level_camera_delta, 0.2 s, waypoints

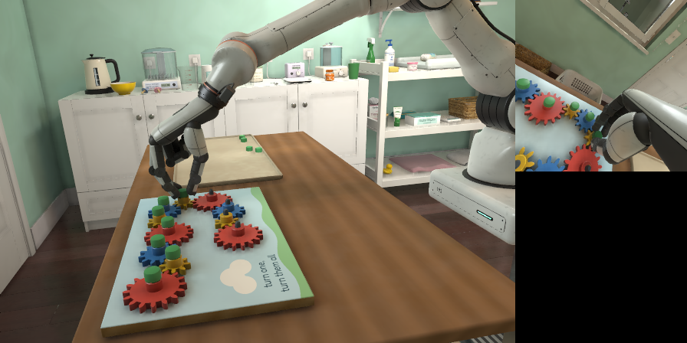R -175 286 780, 1 100 0, -100 1 -1, 11, tips 22 49 176, 34 81 178, 8 81 176, -14 61 80, -31 60 73. Base. Camera 348, -2 31 95, 100 5 0

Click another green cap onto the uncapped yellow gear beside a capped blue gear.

R499497500500500500489t501509497i499494499m500496499r500500500l501500501 B500500500
